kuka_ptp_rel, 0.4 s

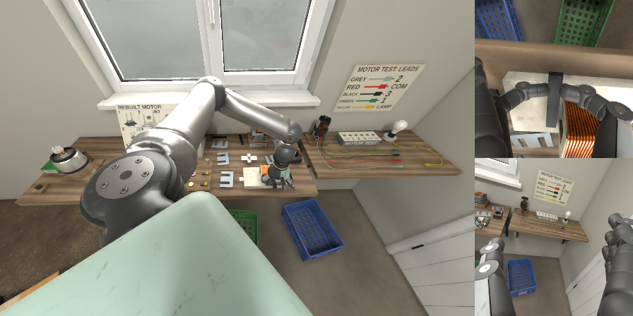R joints -24 59 66 120 -59 30 145, 472 -406 466, 75 65 -13, 65 -66 38, 126, tips 0 -75 145, 23 74 147, 0 74 147, -23 74 147. L joints 90 46 -113 102 -67 -6 107, 503 268 32, 2 1 -100, -79 62 -1, 10, tips 0 15 128, 23 -90 140, 0 -12 130, -23 -84 143. Torso joints 728. Base. Head 50 47. Camera 104 59 674, 43 52 -74, 77 -64 0

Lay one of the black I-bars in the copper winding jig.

L: PTP_REL {A1 -0.67, A2 0.14, A3 -0.28, A4 -0.45, A5 0.57, A6 -0.79, A7 -0.60}
L: GRIP(0.0)
L: SET_thumb({thumb_x 0.0, thumb_y 4.1, thumb_z 2.6})
L: SET_index({index_x 0.0, index_y 1.9, index_z 0.4})
L: SET_middle({middle_x 0.0, middle_y -5.0, middle_z 4.1})
L: SET_ring({ring_x 0.0, ring_y 0.7, ring_z 1.3})
